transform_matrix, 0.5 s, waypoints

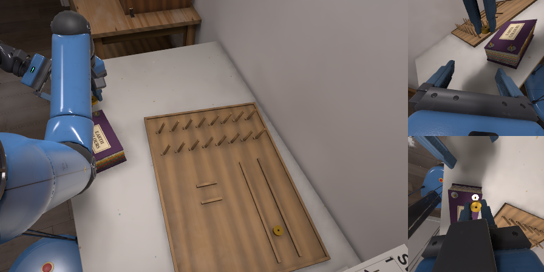R 470 84 124, 0 -1 -100, 98 -20 0, 24. L 494 191 83, 26 -89 -37, -87 -5 -49, 94. Base. Camera 92 -386 758, 56 19 -81, 46 -88 11
right matrix: 0.200 0.980 0.003 0.470 0.980 -0.200 -0.005 0.084 -0.004 0.004 -1.000 0.124; gripper: 0.024
left matrix: -0.422 -0.867 0.263 0.494 -0.448 -0.053 -0.893 0.191 0.788 -0.495 -0.366 0.083; gripper: 0.094
base: 0.000 0.000 0.000

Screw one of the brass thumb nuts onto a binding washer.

right matrix: 0.179 0.984 0.001 0.469 0.984 -0.179 0.005 0.086 0.005 0.000 -1.000 0.117; gripper: 0.000
